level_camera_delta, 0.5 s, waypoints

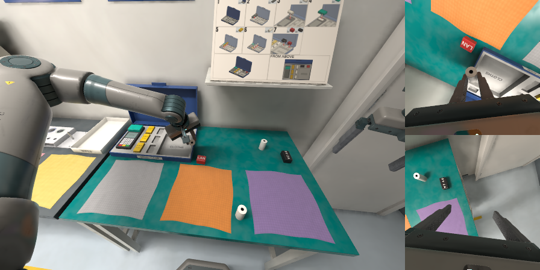R 512 336 287, 9 99 14, 86 0 -52, 128. L -59 449 493, 13 90 43, -87 31 -38, 28. Base. Head 6 40. Camera 544, 0 65 76, 100 0 0

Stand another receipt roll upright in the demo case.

R500500500500500500500 L357508600543539535473 B500500500 E500499
